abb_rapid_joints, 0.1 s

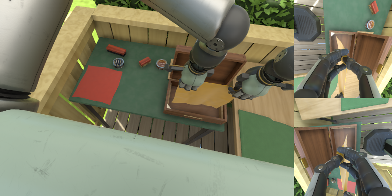R joints 119 59 -122 134 -71 -8 -18, 446 -272 317, 25 0 -97, -97 0 -25, 0, tips 0 -8 146, 23 -4 144, 0 9 149, -23 -3 145. L joints 112 -4 -108 107 -70 1 20, 443 -81 316, 26 0 -97, 97 0 26, 0, tips 0 8 146, 23 4 143, 0 -9 149, -23 3 144. Torso joints 889. Base. Head 12 64. Camera 113 10 794, 43 9 -90, 21 -98 0
T_ROB_R: MoveAbsJ [119.1,58.7,-121.9,134.2,-70.9,-7.8,-18.2], vmax, fine, tool0;
T_ROB_R: g_MoveTo 0.0;
T_ROB_R: Set_thumb [0.0,-7.5,145.8];
T_ROB_R: Set_index [23.0,-4.5,143.9];
T_ROB_R: Set_middle [0.0,9.2,148.9];
T_ROB_R: Set_ring [-23.0,-2.8,144.7];
T_ROB_L: MoveAbsJ [111.9,-3.9,-108.0,107.2,-70.2,1.2,20.0], vmax, fine, tool0;
T_ROB_L: g_MoveTo 0.0;
T_ROB_L: Set_thumb [0.0,8.0,145.9];
T_ROB_L: Set_index [23.0,4.5,143.5];
T_ROB_L: Set_middle [0.0,-9.1,148.8];
T_ROB_L: Set_ring [-23.0,3.5,144.1];
Set_torso [888.7];
Set_base [0.0,0.0,0.0];
Set_head [11.9,63.9];

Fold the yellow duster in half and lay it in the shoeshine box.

T_ROB_R: MoveAbsJ [119.8,62.1,-122.2,133.8,-71.9,-7.7,-21.8], vmax, fine, tool0;
T_ROB_R: g_MoveTo 0.2;
T_ROB_R: Set_thumb [0.0,7.3,138.5];
T_ROB_R: Set_index [23.0,-4.3,143.8];
T_ROB_R: Set_middle [0.0,-3.8,143.7];
T_ROB_R: Set_ring [-23.0,-4.2,143.8];
T_ROB_L: MoveAbsJ [111.6,-6.6,-107.5,104.1,-70.5,1.8,19.9], vmax, fine, tool0;
T_ROB_L: Set_thumb [0.0,-7.0,138.6];
T_ROB_L: Set_index [23.0,4.8,143.3];
T_ROB_L: Set_middle [0.0,4.6,143.5];
T_ROB_L: Set_ring [-23.0,5.0,143.3];
Set_base [-0.1,0.0,0.0];
Set_head [12.0,63.9];
